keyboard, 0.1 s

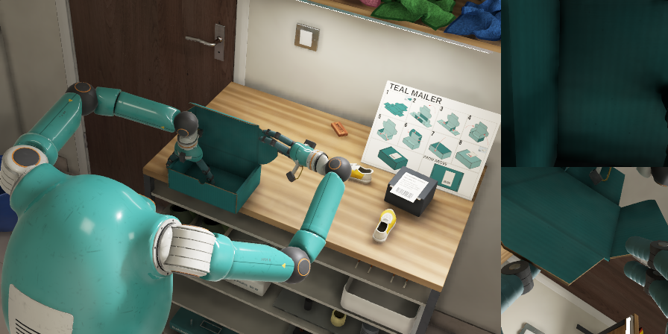R 129 1177 1519, -74 15 65, -49 -78 -38, 68, tips 0 -44 145, 12 42 146, -12 42 146. L -110 1359 1584, 4 97 24, 89 7 -44, 126, tips 0 76 145, 12 -74 147, -12 -74 146. Base. Camera 2261, 4 64 77, 100 -6 0

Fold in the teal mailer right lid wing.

R> a11 f1 s8 L> x8
